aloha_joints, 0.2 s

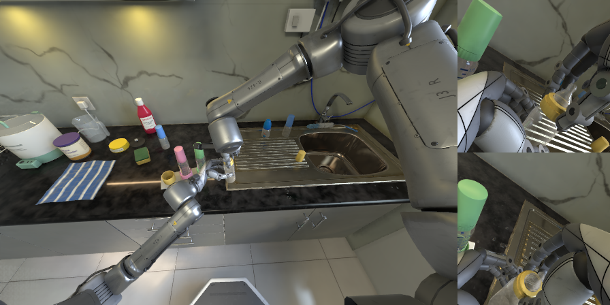R joints 113 32 -110 107 -109 66 -67, 552 -14 1010, -3 -5 -100, 99 -16 -2, 29, tips 15 26 134, 27 72 136, 6 70 134, -11 44 68. L joints 8 22 -41 121 4 -37 98, 550 -14 957, 19 -93 -30, -98 -20 1, 33, tips 14 -25 133, 25 -74 135, 7 -76 135, -12 -74 131. Torso joints 764. Camera 137 -1 1466, 71 -2 -70, -3 -100 0
[0.143, 0.377, -0.711, 2.111, 0.070, -0.644, 1.706, 0.32, 0.014, -0.025, 0.133, 0.025, -0.074, 0.135, 0.007, -0.076, 0.135, -0.012, -0.074, 0.131, 1.978, 0.558, -1.914, 1.870, -1.911, 1.153, -1.168, 0.28, 0.015, 0.026, 0.134, 0.027, 0.072, 0.136, 0.006, 0.070, 0.134, -0.011, 0.044, 0.068, 0.764]

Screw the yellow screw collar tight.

[0.144, 0.376, -0.712, 2.112, 0.069, -0.646, 1.706, 0.18, 0.007, -0.065, 0.117, 0.022, -0.052, 0.127, 0.006, -0.064, 0.132, -0.011, -0.068, 0.130, 1.974, 0.438, -1.913, 1.715, -1.705, 1.386, -0.870, 0.13, 0.019, 0.067, 0.117, 0.023, 0.047, 0.127, 0.006, 0.053, 0.127, -0.011, 0.044, 0.066, 0.764]
